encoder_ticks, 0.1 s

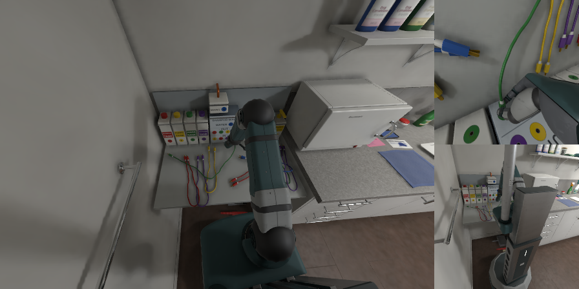R joints 3 50 104 -12 -117, 672 -73 900, 67 -58 -47, 12 70 -70, 3, tips 15 35 124, 15 60 126, 7 46 62. Torso joints 712. Base. Head -10 49. Camera 17 160 1661, 64 -11 -76, -17 -99 0
2086,2612,3236,1916,715,3,15,35,124,15,60,126,7,46,62,712,0,0,2048,1938,2609

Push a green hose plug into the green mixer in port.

2085,2618,3225,1922,715,0,14,49,119,19,44,120,7,46,62,712,0,0,2048,1936,2609
